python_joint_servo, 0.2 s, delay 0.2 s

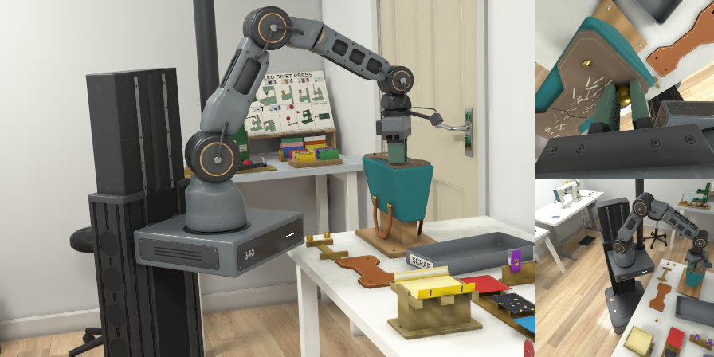R joints -48 21 99 0 60 -144, 368 339 239, 1 0 -100, 20 -98 0, 17. Torso joints 502. Base. Camera 1114 -1377 543, -54 82 -18, 84 54 -6
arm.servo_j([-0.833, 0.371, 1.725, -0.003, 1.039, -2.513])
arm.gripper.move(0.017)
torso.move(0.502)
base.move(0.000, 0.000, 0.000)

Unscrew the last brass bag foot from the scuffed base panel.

arm.servo_j([-0.833, 0.369, 1.726, -0.011, 1.040, -2.970])
arm.gripper.move(0.000)
